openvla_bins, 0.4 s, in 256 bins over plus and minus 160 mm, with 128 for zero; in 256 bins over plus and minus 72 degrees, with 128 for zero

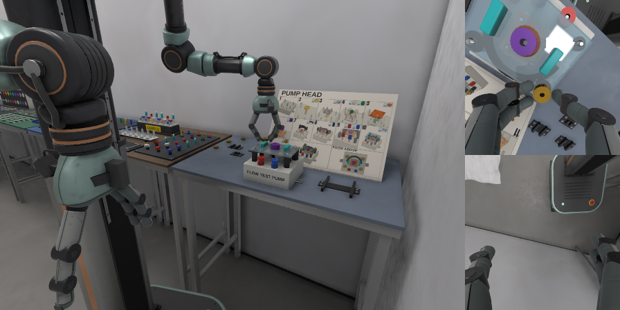R -168 129 337, 1 94 35, 23 -35 91, 126, tips 0 -75 146, 12 74 147, -12 74 147. L 115 -65 877, 2 94 35, -100 3 -4, 23, tips 0 21 145, 12 -19 146, -12 -20 146. Base. Camera 374, -2 -94 -35

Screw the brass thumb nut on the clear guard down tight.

128 128 128 128 128 128 255 128 128 128 128 128 128 128 128 128 128 128 127 127 49 98 33 128 125 128 128 131 128 128 131 128 128 128 128
